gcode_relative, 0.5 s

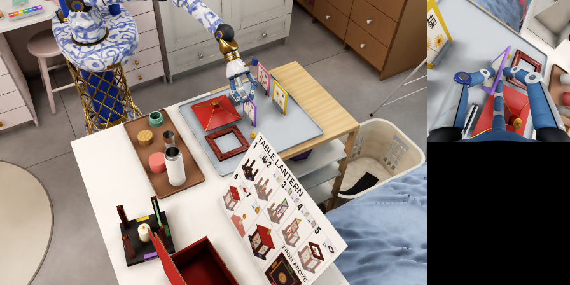R 682 421 108, 71 -1 -71, -1 -100 1, 18, tips 0 -16 146, 15 9 146, -15 9 147. Base. Camera 1686 -167 1195, -60 26 -75, 45 89 -4

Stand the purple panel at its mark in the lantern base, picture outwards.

G91 G1 X0.0 Y0.0 Z0.0 A0.0 B0.0 C0.0 S0.0
M100 (thumb) 0.0 2.9 0.1
M100 (index) -5.5 -3.7 0.2
M100 (middle) 6.5 -3.9 0.2
